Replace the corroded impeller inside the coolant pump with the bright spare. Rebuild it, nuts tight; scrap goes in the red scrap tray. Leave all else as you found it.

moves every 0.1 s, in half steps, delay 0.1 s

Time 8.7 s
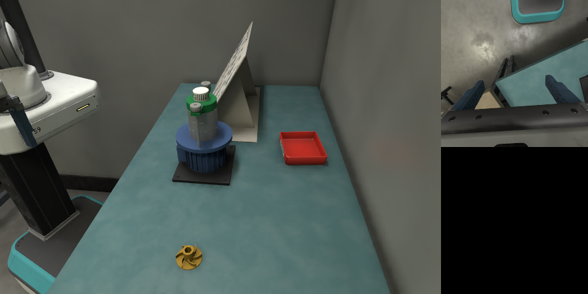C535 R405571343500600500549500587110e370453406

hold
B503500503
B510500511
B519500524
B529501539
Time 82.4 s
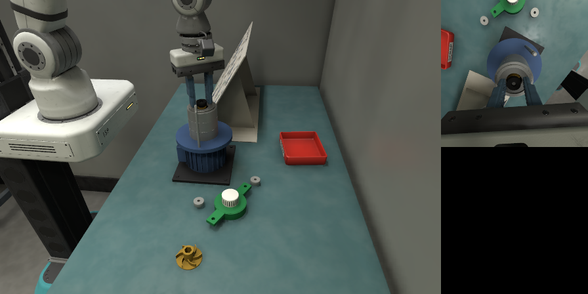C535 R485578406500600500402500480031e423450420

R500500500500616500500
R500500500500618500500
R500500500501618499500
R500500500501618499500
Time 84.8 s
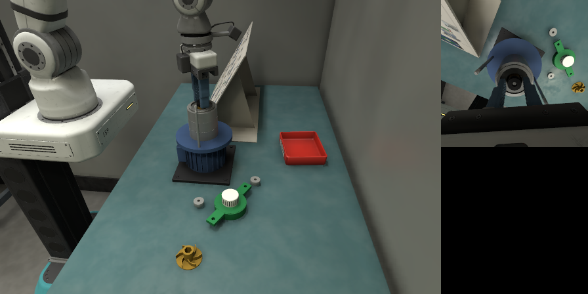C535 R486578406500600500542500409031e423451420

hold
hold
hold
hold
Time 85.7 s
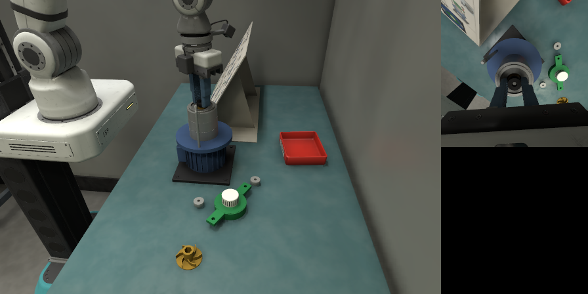C535 R485577406500600500581500442024e423451420

R500500500500382500500
R500500500500382500500
R500500500500382500500
R500500500500382500500
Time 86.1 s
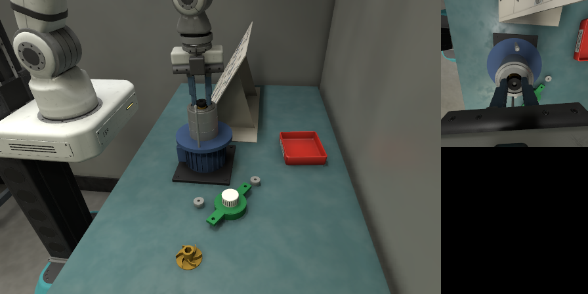C535 R486577406500600500598500521024e423451420

R500500500500382500500
R500500500500382500500
R500500500500382500500
R500500500499382499500
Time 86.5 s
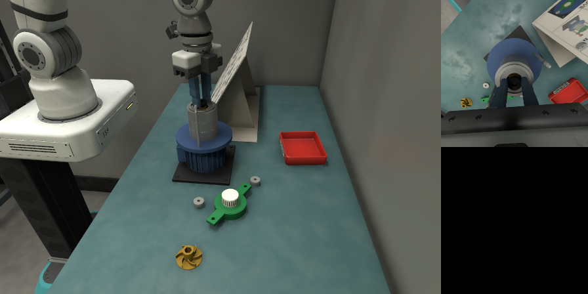C535 R486577406500600501550500587024e423451419

R500500500499384499500
R500500500499384499500
R500500500499382501500
R500500500497382500500
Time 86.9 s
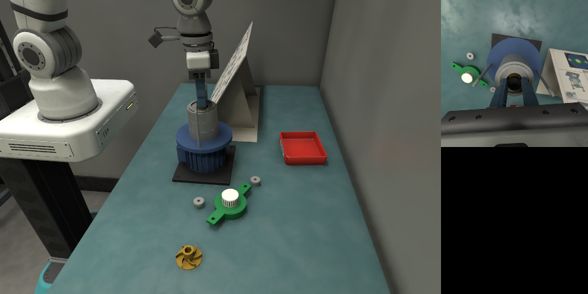C535 R486577406500600501470499595024e423451420

R500500500499382499500
R500500500499382499500
R500500500499382499500
R500500500499382499500
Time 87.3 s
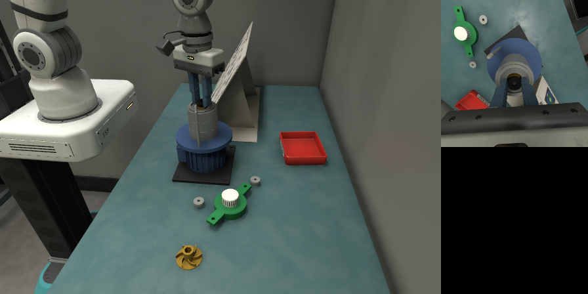C535 R486577406500600501409499542024e423451420

R500500500499382499500
R500500500499382499500
R500500500499382499500
R500500500499382499500
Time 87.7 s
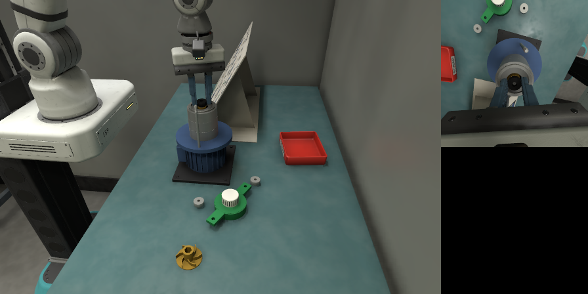C535 R485577406500600500408500461024e423451420

R500500500500382500500
R500500500500390500510
R500500500500430500507
R500500500500472500500
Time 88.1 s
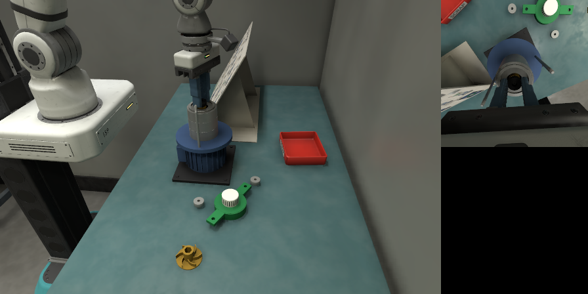C535 R485577406500600500456500410029e423450420

hold
hold
hold
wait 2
R500498500500546500500
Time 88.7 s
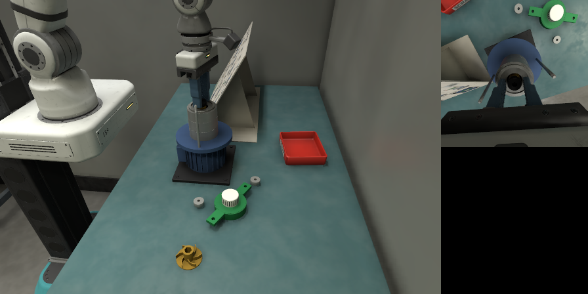C535 R485577406500600500458500409031e423450420

R500498500500592500500
R500500500500616500500
R500500500500618500500
R500500500500618500500
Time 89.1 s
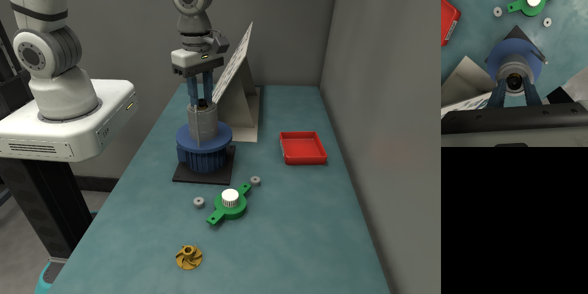C535 R485577406500600500413500451031e423450420

R500500500500618500500
R500500500500618500500
R500500500500616500500
R500500500500616500500
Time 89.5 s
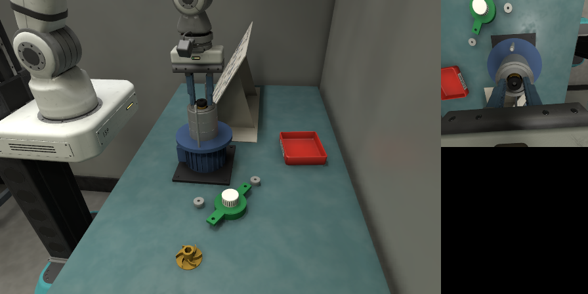C535 R486577406500600500405500531031e423451420

R500500500500618500500
R500500500500618500500
R500500500501618499500
R500498500501618499500
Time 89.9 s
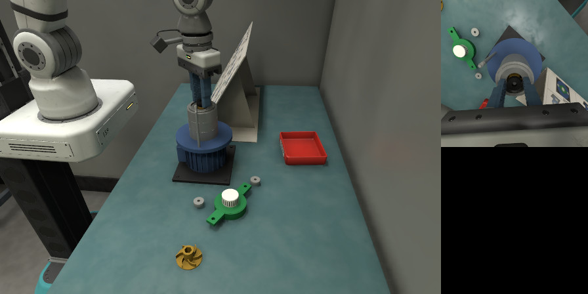C535 R486577406500600500459500591031e423450420

R499498499500618500500
R500500500500616500500
R500500500500616500500
R500500500500618500500
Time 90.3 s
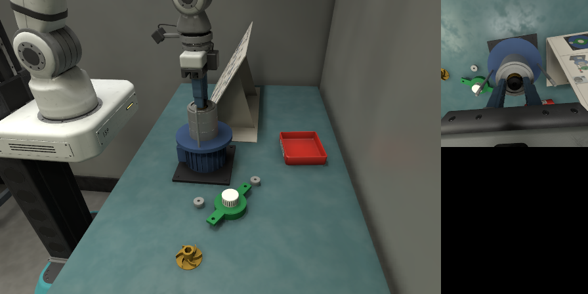C535 R486577406500600500540500592031e423450420

R500500500501618499500
R500500500501618499500
R500500500503618500500
R500500500501618501500
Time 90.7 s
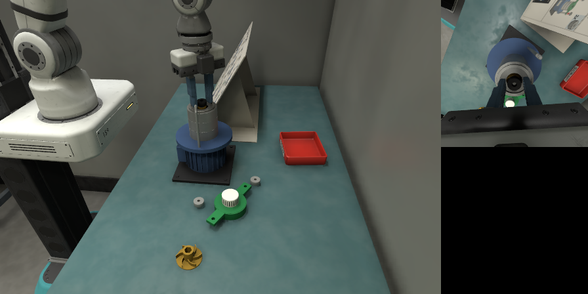C535 R486577406500600500595500532031e423450420

R500500500500618500500
R500498500500616500500
R499498501500616500500
R500500500500618500500
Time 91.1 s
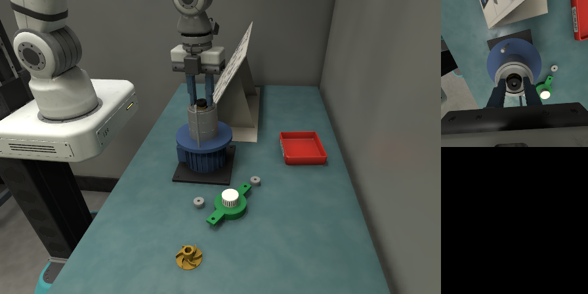C535 R486577406500600500588500452031e423450420

R500500500500618500500
R500500500500618500500
R500500500500610500500
R500500500500572500500
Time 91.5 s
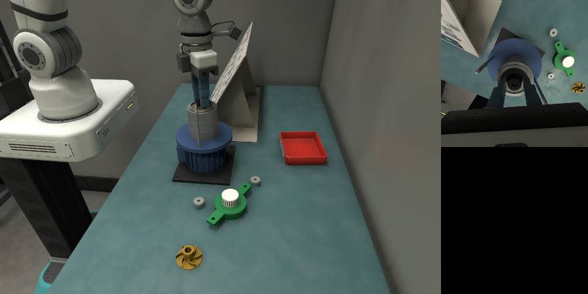C535 R486577406500600500523500403031e423451420

hold
hold
R500500500500500500469
hold
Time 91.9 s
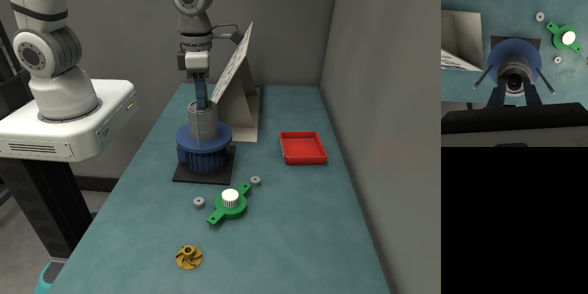C535 R486577406500600500502500400031e423451420

hold
hold
hold
hold
R500500500500454500500
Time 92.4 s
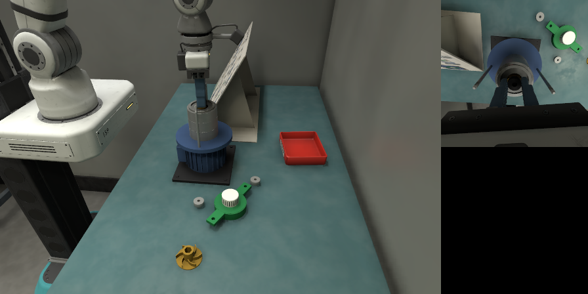C535 R486577406500600500501500400024e423451420

R500500500500406500500
R500500500500384500500
R500500500500384500500
R500500500500382500500
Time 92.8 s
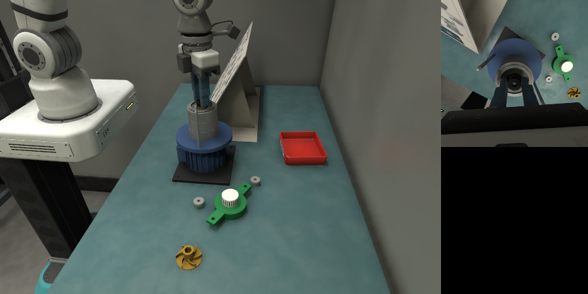C535 R486577406500600500567500426024e423451420

R500500500500382500500
R500500500500382500500
R500500500500382500500
R500500500500382500500
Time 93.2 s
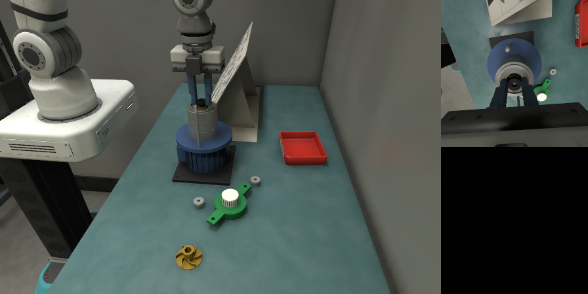C535 R486577406500600500600500500024e423451420

R500500500500382500500
R500500500500382500500
R500500500500382500500
R500500500500384500500
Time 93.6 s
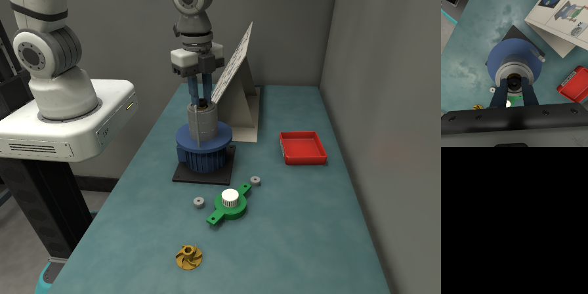C535 R485577406500600500567500574024e423450420

R500500500500384500500
R500500500500382500500
R500500500500382500500
R500500500500382500500
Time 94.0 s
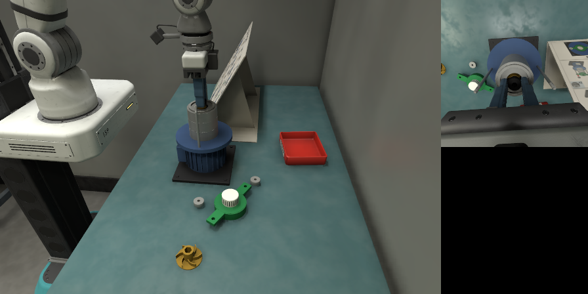C535 R485577406500600500490500600024e423450420

R500500500500382500500
R500500500500382500500
R500500500500382500500
R500500500499382499500
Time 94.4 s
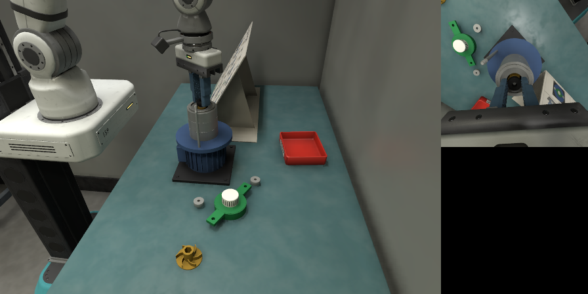C535 R485577406500600500420500560024e423450420

R500500500499382499500
R500500500500382500500
R500500500500382500500
R500500500500382500500
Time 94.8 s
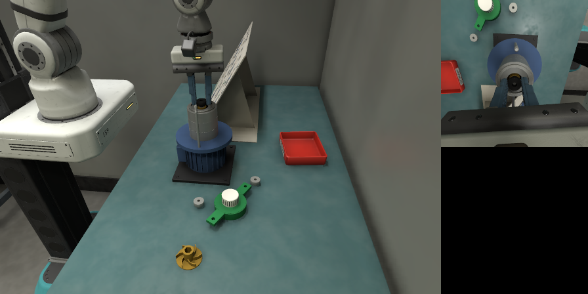C535 R486577406500600500402500481024e423450420

R500500500500384500500
R500500500500384500500
R500498500500390500510
R500500500500428500507
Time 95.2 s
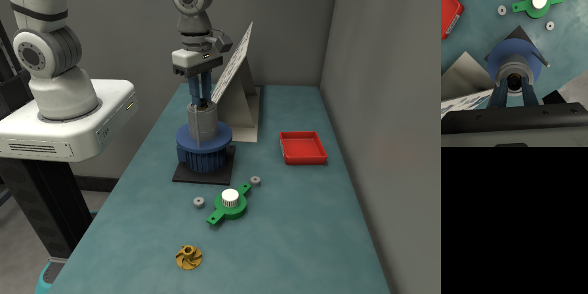C535 R486577406500600500446500416024e423450420

R500500500500470500500
hold
hold
hold
R499498501500548500500
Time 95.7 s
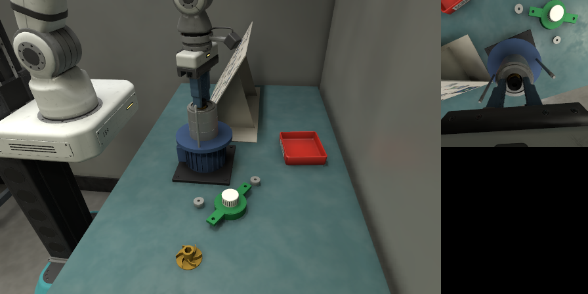C535 R486577406500600500458500409031e423450420

R500498500500594500500
R500500500500616500500
R500500500500616500500
R500500500500618500500
